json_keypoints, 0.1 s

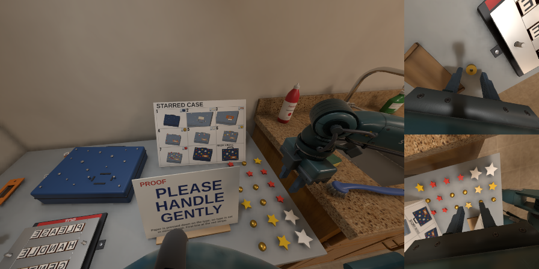R 302 -291 194, 0 0 -100, -100 1 0, 35. L 300 604 44, 1 -1 -100, -79 -61 0, 41. Base. Camera 114 -14 548, 77 -12 -62, -16 -99 0
{"right": {"points": [302.2, -291.8, 314.3, 329.8, -291.7, 194.4, 275.1, -291.2, 194.3]}, "left": {"points": [299.2, 605.0, 164.3, 275.9, 584.9, 44.3, 324.5, 622.4, 44.3]}, "base": [0.0, 0.0, 0.000]}

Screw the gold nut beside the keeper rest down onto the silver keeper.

{"right": {"points": [302.3, -291.7, 314.3, 329.8, -291.6, 194.3, 275.2, -291.1, 194.2]}, "left": {"points": [298.4, 605.1, 149.6, 275.0, 585.3, 29.6, 324.0, 622.1, 29.6]}, "base": [-0.1, 0.1, 0.000]}
